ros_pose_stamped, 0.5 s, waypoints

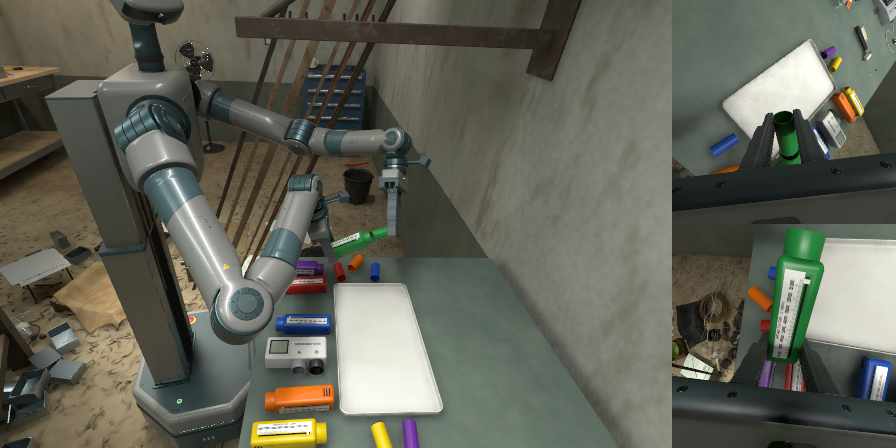R 486 -252 139, 33 17 -93, -18 -96 -24, 44. L 644 -316 232, -16 -57 -81, -57 -61 55, 29. Camera 279 -1028 759, 22 81 -54, 97 -24 4
right_pose: {position: {x: 0.4857, y: -0.2522, z: 0.1391}, orientation: {x: -0.976, y: 0.108, z: -0.160, w: 0.103}}
right_gripper: {position: 0.0440}
left_pose: {position: {x: 0.6439, y: -0.3164, z: 0.2320}, orientation: {x: 0.898, y: -0.309, z: 0.019, w: 0.311}}
left_gripper: {position: 0.0287}

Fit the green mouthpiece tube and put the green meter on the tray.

right_pose: {position: {x: 0.4857, y: -0.2523, z: 0.1393}, orientation: {x: -0.976, y: 0.108, z: -0.161, w: 0.103}}
right_gripper: {position: 0.0340}
left_pose: {position: {x: 0.6337, y: -0.3123, z: 0.2264}, orientation: {x: 0.897, y: -0.302, z: 0.043, w: 0.320}}
left_gripper: {position: 0.0000}
